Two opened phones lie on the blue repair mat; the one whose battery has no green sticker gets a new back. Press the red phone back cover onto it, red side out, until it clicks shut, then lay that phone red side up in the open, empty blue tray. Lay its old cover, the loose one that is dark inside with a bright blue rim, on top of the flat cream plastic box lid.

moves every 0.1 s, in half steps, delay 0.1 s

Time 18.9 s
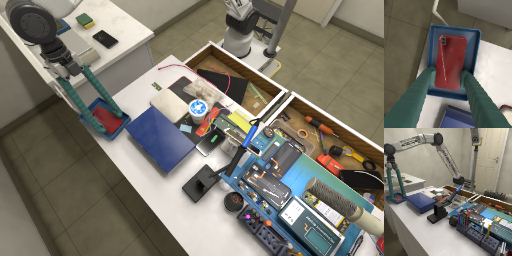C564 R402678340506599485554510584069e485544443

hold
hold
R500498500501500499495
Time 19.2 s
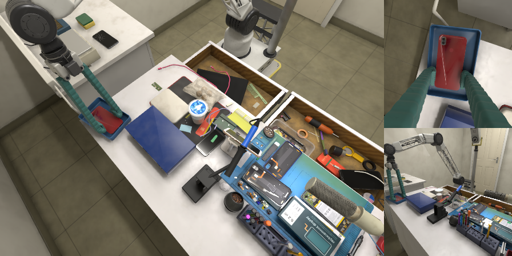C564 R402678340506599485554510584069e485544443

R500496500
R500496500500500500500
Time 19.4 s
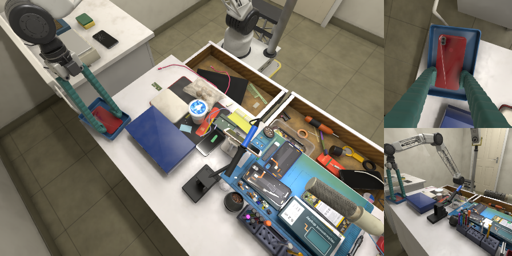C564 R402678340507599485554509584064e485544443

R500492500
R500486500
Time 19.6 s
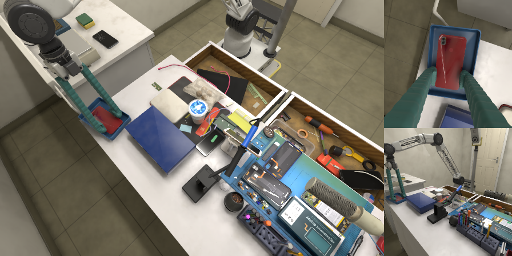C564 R402677340507599485554509584064e485544443

R500476500
R504456501
